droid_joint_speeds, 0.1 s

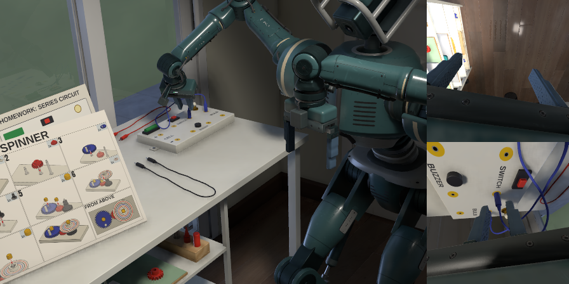R joints 13 122 -42 106 -85 85 -33, 197 -614 866, -44 -32 -84, 55 -83 3, 27. L joints 122 37 -95 105 -62 97 -111, 396 130 1006, 0 0 -100, 0 100 0, 110. Torso joints 261. Base. Camera 1313 989 1615, -55 -72 -41, -78 63 -6

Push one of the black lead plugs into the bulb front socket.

[-0.11, 0.06, 0.53, 0.14, 0.04, 0.18, 1.03, 0.73, 0.00, 0.00, 0.00, 0.00, 0.00, 0.00, 0.00, 0.00, 0.000, 0.000, 0.000, 0.00]
